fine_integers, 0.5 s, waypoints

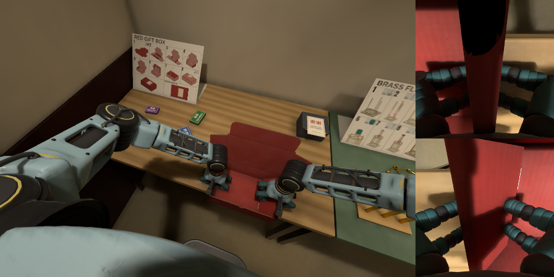R 394 -134 791, 0 0 -100, -1 100 0, 40, tips 19 -28 112, 19 28 113, -19 31 115, -19 -27 111. L 394 91 756, 0 0 -100, 0 100 0, 4, tips 19 10 107, 19 -10 106, -19 -10 106, -19 10 106. Base. Head 20 54. Camera 119 24 1473, 55 20 -81, 34 -94 0
39440,-13386,79137,-133,31380,74,3982,1874,-2765,11213,1857,2836,11256,-1857,3096,11513,-1857,-2670,11099,39380,9106,75558,62,31404,8,372,1862,988,10655,1857,-1004,10606,-1857,-992,10590,-1857,1004,10607,0,0,0,3492,9492

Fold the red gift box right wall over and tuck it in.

39510,-14190,77239,-121,31379,-649,2734,1880,-2153,10831,1857,2072,10862,-1857,2149,10937,-1857,-2047,10815,39305,9218,74816,160,31433,53,0,1862,506,10332,1857,-242,10046,-1857,-294,10068,-1857,169,10053,2,7,1,3489,9492
